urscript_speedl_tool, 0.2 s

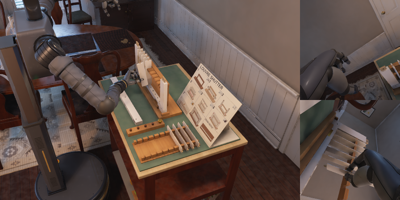R -66 1019 1485, 93 15 32, -30 -14 94, 0, tips 15 38 124, 16 54 126, 6 45 63, -10 42 56, -22 42 51. L -238 699 1767, 31 94 15, -84 35 -41, 43, tips 15 -7 124, 15 -86 125, 6 -43 74, -10 -40 66, -22 -39 59. Base. Camera 1191, -1 63 78, 100 1 0

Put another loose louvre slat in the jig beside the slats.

speedl(in_tool([0.042, 0.038, 0.098, -0.25, -0.37, -0.38]), a=5) # right
rq_move(255) # right
set_thumb([0.000, 0.000, 0.000]) # right
set_index([0.000, 0.000, 0.000]) # right
set_middle([0.000, 0.000, 0.000]) # right
set_ring([0.000, 0.000, 0.000]) # right
set_little([0.000, 0.000, 0.000]) # right
speedl(in_tool([0.000, 0.000, 0.000, 0.00, 0.00, 0.00]), a=5) # left
rq_move(140) # left
set_thumb([0.000, 0.000, 0.000]) # left
set_index([0.000, 0.000, 0.000]) # left
set_middle([0.000, 0.000, 0.000]) # left
set_ring([0.000, 0.000, 0.000]) # left
set_little([0.000, 0.000, 0.000]) # left
set_base([0.000, 0.000, 0.00])
